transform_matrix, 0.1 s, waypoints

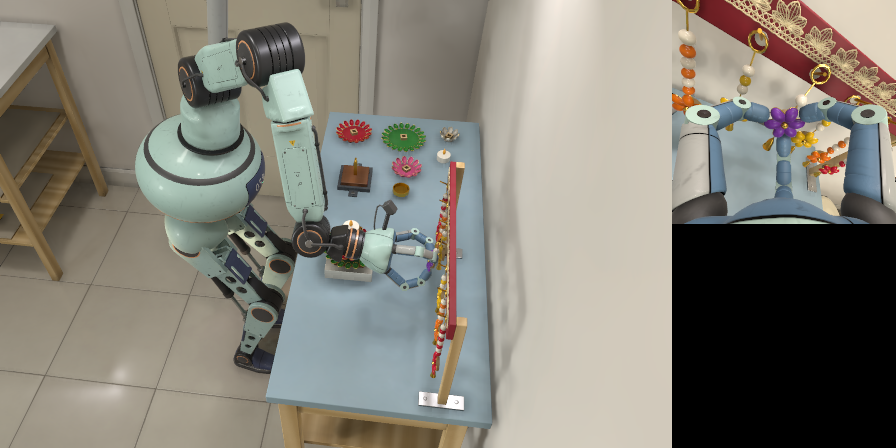R 544 -352 194, 98 6 -19, 6 -100 0, 36, tips 0 -26 132, 23 13 132, -22 12 132. Base. Camera 507 -1154 1145, -14 67 -73, 98 19 -1
matrix: 0.186 0.060 0.981 0.544 0.014 -0.998 0.058 -0.352 0.983 0.003 -0.186 0.194; gripper: 0.036; thumb: 0.000 -0.026 0.132; index: 0.023 0.013 0.132; middle: -0.022 0.012 0.132
base: 0.000 0.000 0.000

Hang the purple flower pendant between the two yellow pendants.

matrix: 0.191 0.056 0.980 0.550 0.025 -0.998 0.052 -0.352 0.981 0.015 -0.192 0.189; gripper: 0.021; thumb: 0.000 -0.024 0.131; index: 0.019 0.011 0.130; middle: -0.019 0.010 0.130
base: 0.000 0.001 0.000
